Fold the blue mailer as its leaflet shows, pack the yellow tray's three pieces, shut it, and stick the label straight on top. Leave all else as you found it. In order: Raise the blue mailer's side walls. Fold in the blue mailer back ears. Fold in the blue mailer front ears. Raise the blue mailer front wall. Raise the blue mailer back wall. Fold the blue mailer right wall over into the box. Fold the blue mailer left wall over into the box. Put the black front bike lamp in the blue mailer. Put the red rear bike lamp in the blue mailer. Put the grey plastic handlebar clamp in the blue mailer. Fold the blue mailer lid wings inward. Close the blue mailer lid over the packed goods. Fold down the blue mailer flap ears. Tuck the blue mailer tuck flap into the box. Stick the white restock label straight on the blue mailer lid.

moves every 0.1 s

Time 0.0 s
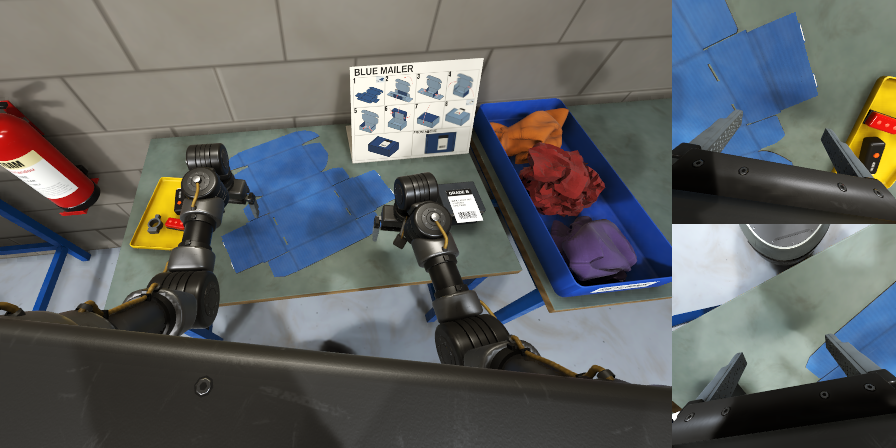C560 R543682345500600500400500509110e559635269 L431682366500600500400500509110e435632288 E506559

hold
R502497503504496499500 L502496503504505502500
R505492507509489497495 L506489509510512504494
R509485512516479494500 L511479515518521508500
R512478517522470490496 L515470520525530511496
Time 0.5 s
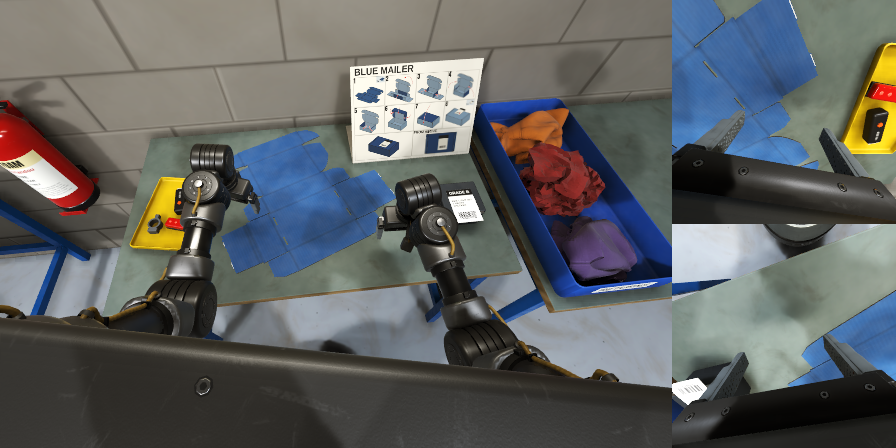C560 R546678348504599516401506490101e564636266 L434676370494598518405489529101e434633285 E506559

R513474518525464488500 L519465520528536513500
R512473515525462488497 L521463517528539513496
R511474511522461488500 L522465512527539513500
R511475509521461487496 L521467508525539512497
R510477506519461486500 L521470503522540512500
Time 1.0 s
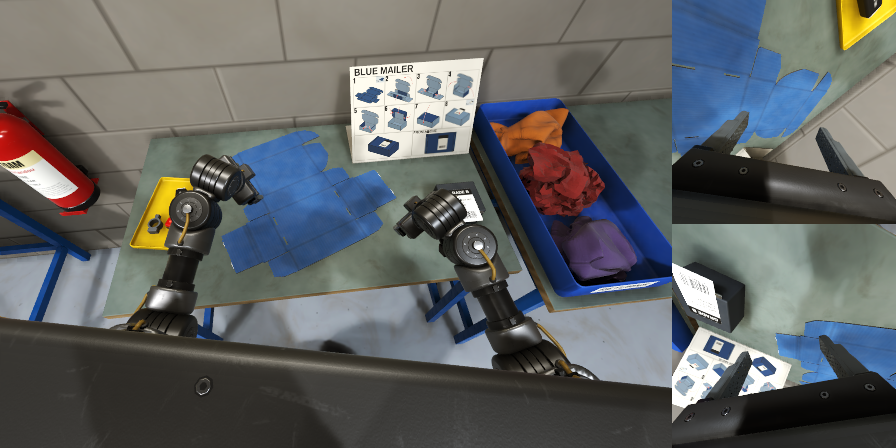C560 R552665355500583556431540440094e583638258 L444659377502578562446449567094e426638272 E506559

R510479503517461486497 L521473498520540512496
R511482500514461485500 L520477494518540512500
R511485498512462484496 L519481491515539512497
R511488496510462484500 L517486489512538513500
R511491494507462483496 L516491487510538514496
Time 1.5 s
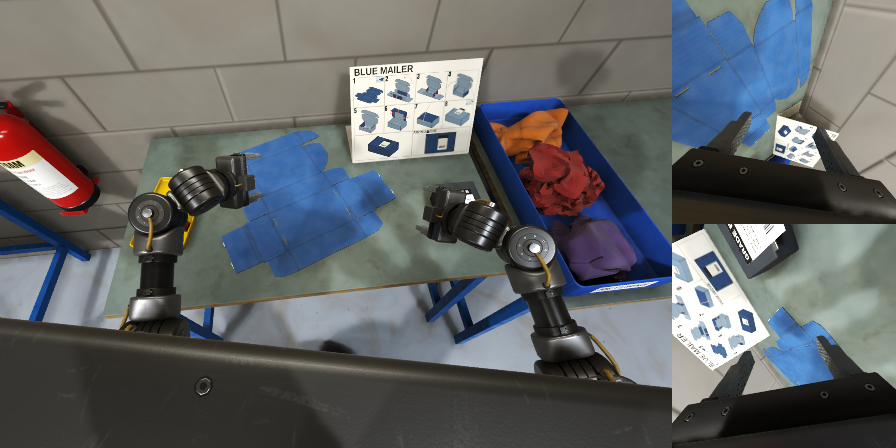C560 R557657354478572566494566425083e598635254 L454649373532563570508424565083e424638269 E506559

R513493492505462481500 L515494484508539515500e453483521
R515495491503462480496 L514497482505539517496e440473527
R518497489501462479500 L512501480503539519500e433460536
R520498488498461478495e546456533 L510505478500539522495e436450544
R523500486494462476500e549442541 L508509475497538525500e452443553
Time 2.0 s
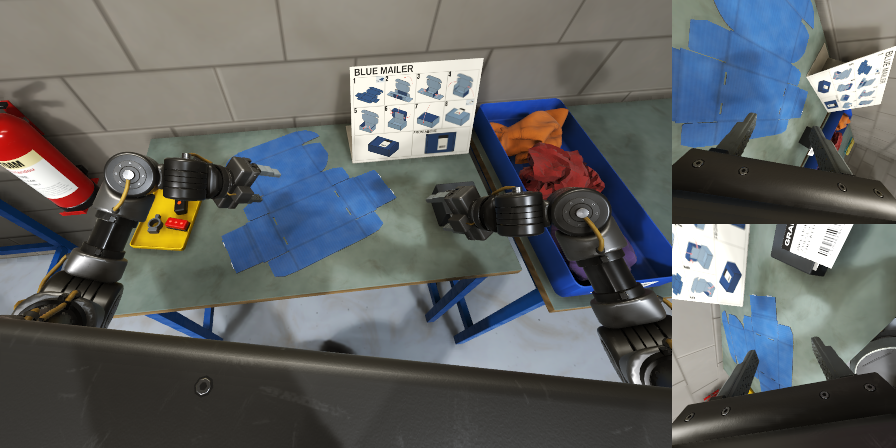C559 R565654349467581549563558448074e619621265 L461648363550574545567434533074e397624284 E506559

R529500485491464475494e543433547 L505510475494537528494e473439561
R530500484488468477500e528437545 L502509477491531528500e491440563
R528498484487474480500e516444541 L499506480490524526500e501436561
R525496484486479482500e509445538 L496504482490519524500e508433557
R524494484486482484497e506442537 L494502483490516523497e517431554
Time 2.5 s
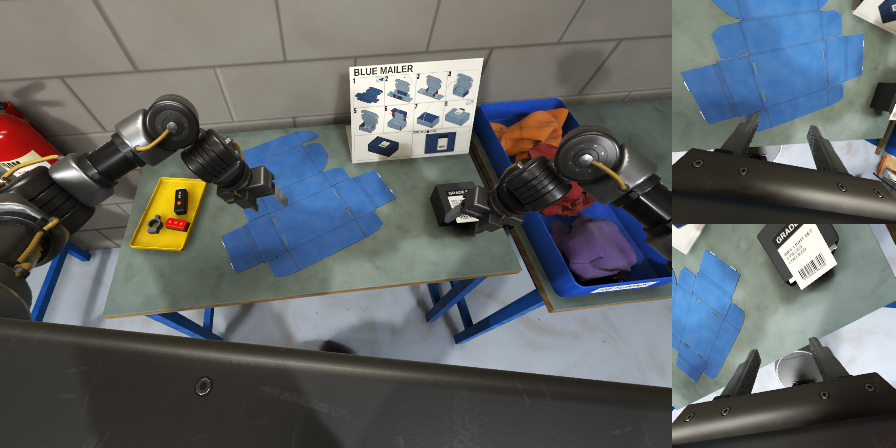C560 R578654340482597517596521479065e632592285 L462652351526596513596473500065e391594312 E506559

R524492484485485486500e502441534 L494499484488514522500e528434550
R521492486486489489500e498451528 L494497487489510519500e532445539
R513494492491494494500e496471517 L496497494493505512500e522466522
R505498496
hold
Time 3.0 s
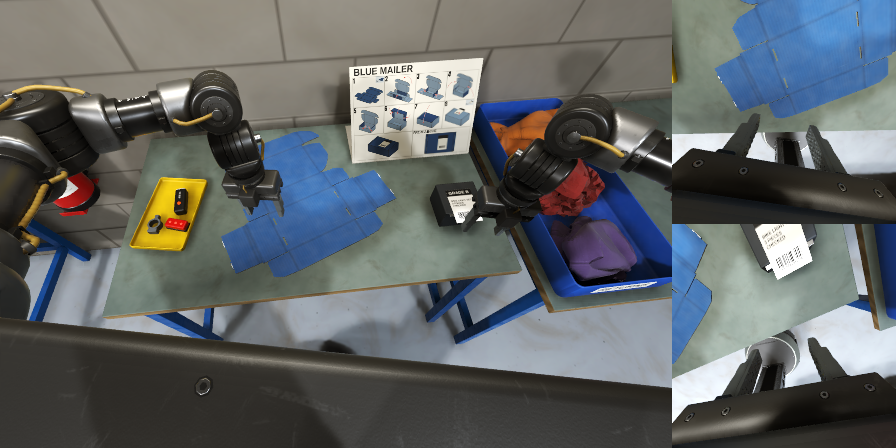C560 R585652335494600500599507490065e632573296 L460652347506600499599494490065e401573327 E506559

hold
hold
hold
hold
L501500500
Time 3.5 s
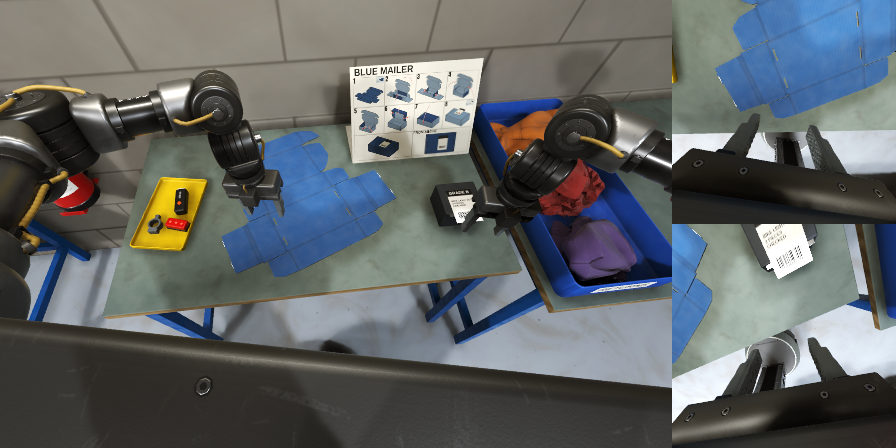C560 R585652335494600501599507490065e632573296 L460652347506600499599494490065e402573327 E506559

hold
hold
hold
B500500495
B500500484
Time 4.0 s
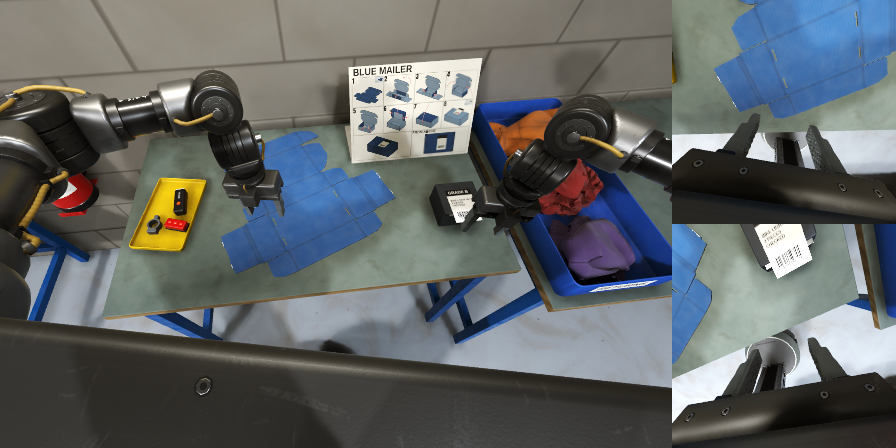C560 R585652335494600501599506490065e632573297 L461652347506600499599494490065e402573327 E506559

B500500470
R502500499 L503499500 B500500456
R503500499500500500500 B500500446
R503500499 B500500436
B500500431
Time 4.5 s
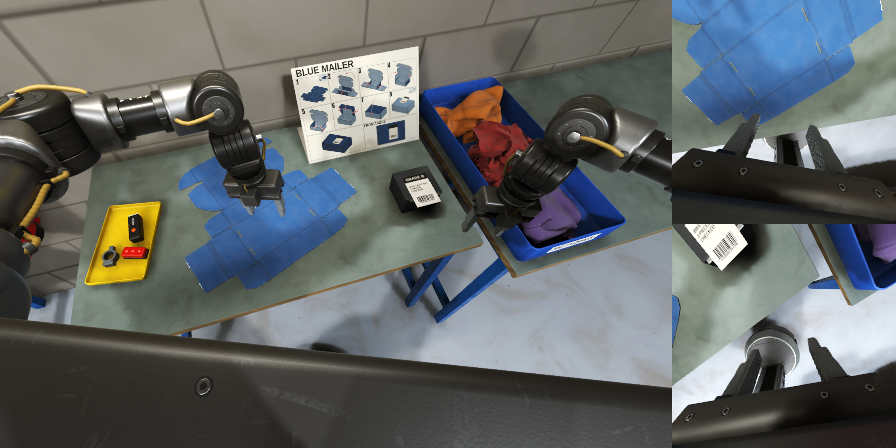C560 R585652335494600500599506490065e630573299 L461652347506600499599494490065e399573325 E506559

B500500429
L500500500 B500500428
B500500432
R500500499 B500500437
B500500446
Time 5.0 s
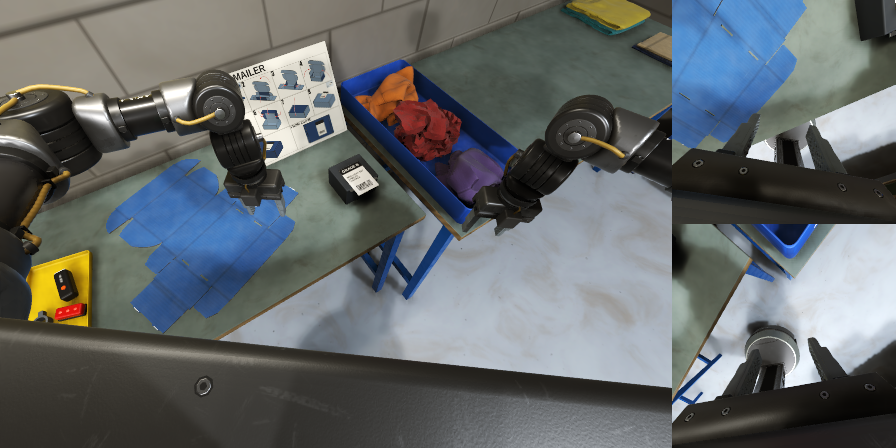C560 R585652335494600500599506490065e631573298 L461652347506600499599494490065e400573326 E506559

B500500457
R498499500 L497500499 B500500468
R497499501 B500500483
B502500495
L498500500 B511500500
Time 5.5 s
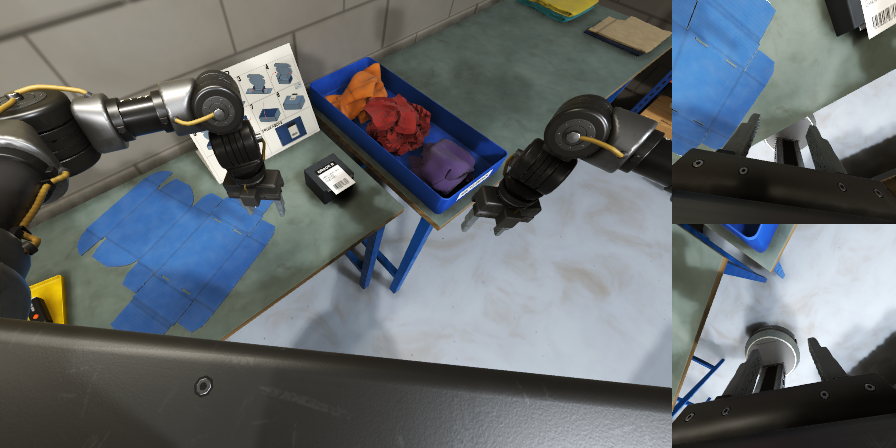C559 R585651336494600501599506490065e632573296 L461652348506600499599494490065e402573328 E506559

R499500501 B524500501
B536500501
B546500500
B554500500
B558500500
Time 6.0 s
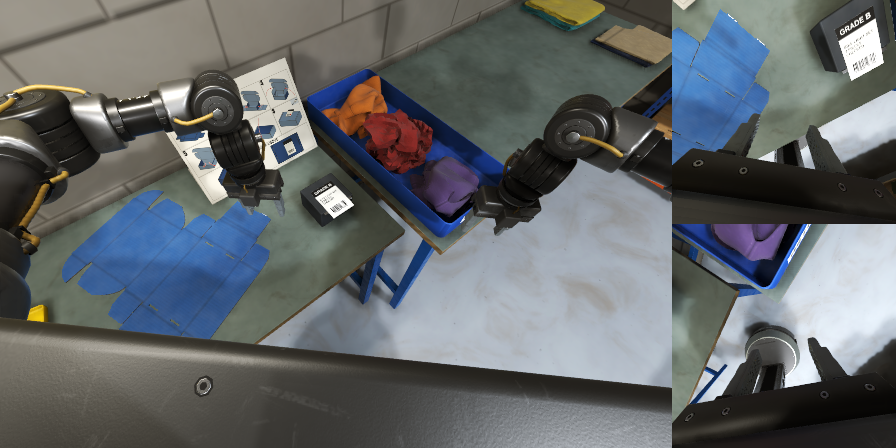C560 R585652335494600500599506490065e632573292 L461652347506600499599494490065e401573324 E506559

B557500500
B556500500
B551500500
B541500500
B531500500
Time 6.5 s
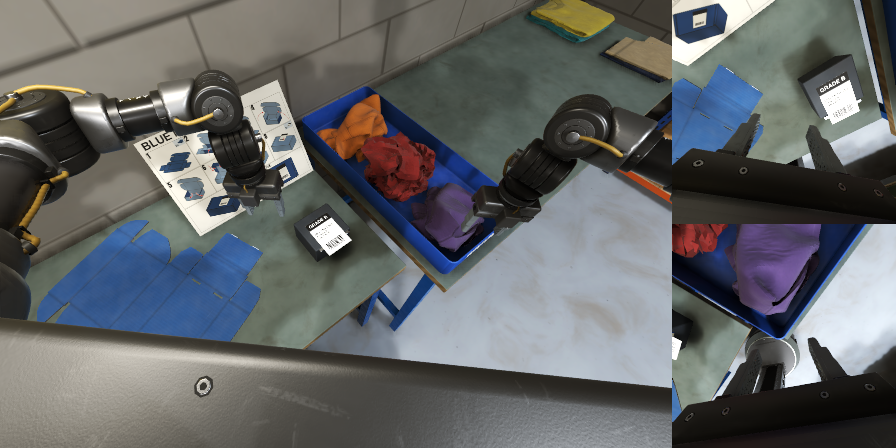C560 R585652335494600500599506490065e632573293 L461652347506600499599494490065e402573324 E506559

B519500500
B507500501
B499500506
B498500514
B500500523
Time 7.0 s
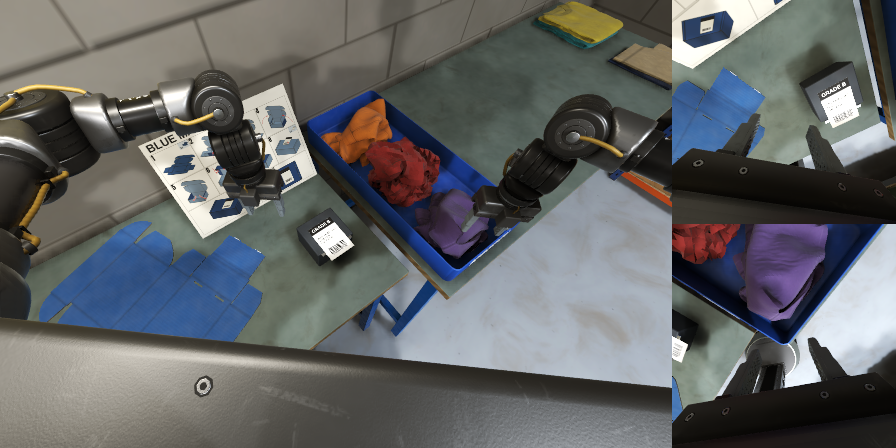C559 R585651336494600501599506490065e633573296 L461651348506600499599494490065e403573330 E506559

R499501503 L498502502 B501500532
L498502503 B500500541
R498500502 B500500549
B500500554
B500500560
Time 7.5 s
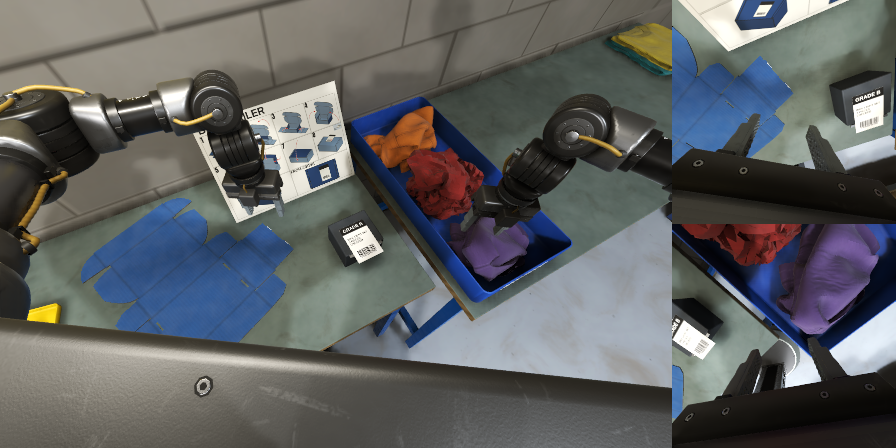C560 R584652336494600500599506490065e634573293 L460652347506600499599494490065e404573330 E506559

R500500499500499500500 B500500567
L499500500500499500500 B500500571
R499501501 B500500574
B500500578
B500500579
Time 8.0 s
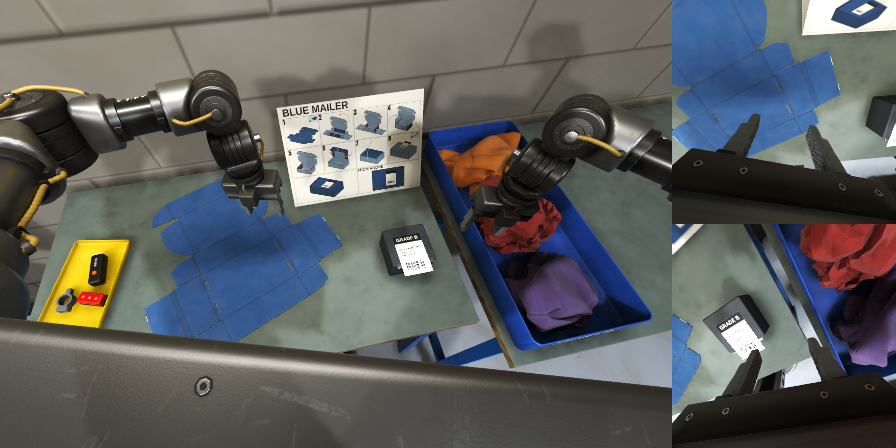C560 R584652336494600500599506491065e634573292 L460652347506600499599494491065e405573330 E506559

R499498499 B500500579
L500500499 B500500579
B500500579
B500500577
B500500573
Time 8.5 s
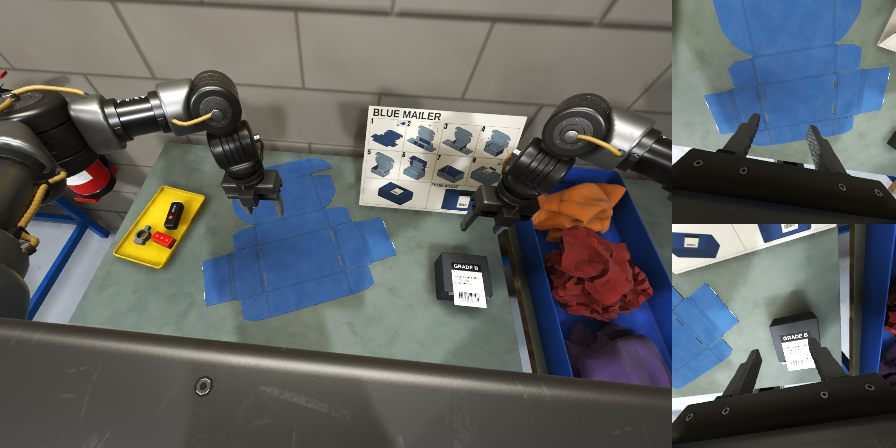C560 R584652336494600500599506491065e634573293 L460652347506600499599494491065e404573330 E506559

B500500570
B500500566
B500500559
R501500499 B500500552
L502499500 B500500546
